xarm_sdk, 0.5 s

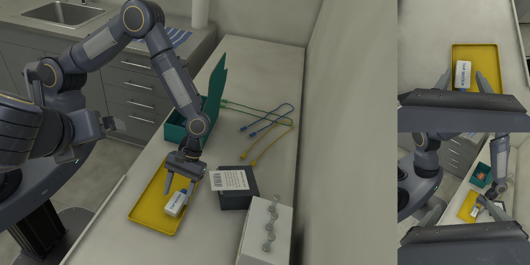R 400 -73 364, -18 71 -68, 83 48 28, 110. L 518 70 54, -5 -51 -86, -100 9 1, 58. Base. Camera 714 -368 720, -23 72 -66, 93 36 6
right.set_servo_cartesian([400.5, -72.8, 364.5, 157.5, -42.5, 135.8])
right.set_gripper_position(850)
left.set_servo_cartesian([517.8, 70.3, 54.2, 179.6, -31.2, -95.0])
left.set_gripper_position(449)
base.move(0.0, 0.0, 0.0)

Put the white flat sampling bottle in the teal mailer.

right.set_servo_cartesian([400.2, -72.7, 364.6, 157.5, -42.4, 135.8])
left.set_servo_cartesian([517.4, 64.9, 34.2, 179.8, -31.1, -94.9])
